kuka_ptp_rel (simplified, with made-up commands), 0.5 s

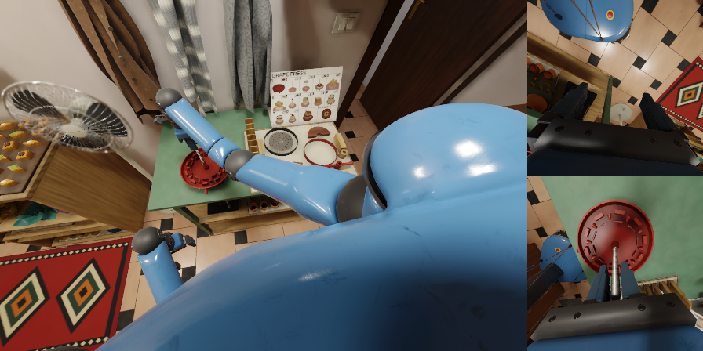R joints -21 51 58 0 -109 133, 658 2 230, 0 -1 -100, 93 -37 0, 23. L joints 1 -17 127 0 -110 -1, 319 220 73, 0 0 -100, 0 100 0, 94. Torso joints 678. Base. Head -28 61. Camera 88 -31 826, 43 -23 -87, -47 -88 0

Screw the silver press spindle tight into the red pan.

R: PTP_REL {A1 -0.01, A2 -0.26, A3 0.56, A4 -0.05, A5 0.15, A6 -60.02}
